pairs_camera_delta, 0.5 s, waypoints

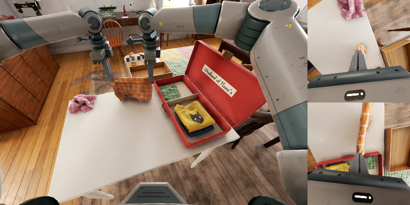R -15 -132 622, 0 65 76, 0 -76 65, 2. L -233 -133 622, 0 65 76, 0 -76 65, 2. Base. Head 0 48. Camera 585, 0 -67 -75

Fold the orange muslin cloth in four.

R: position x=+1 y=+92 z=-11 rotation rx=-1.1 ry=-0.3 rz=-0.2 grip=-2 | L: position x=+0 y=+92 z=-10 rotation rx=-1.1 ry=+0.4 rz=-0.2 grip=-2 | base forward=+0 left=+0 turn_left=+0.0
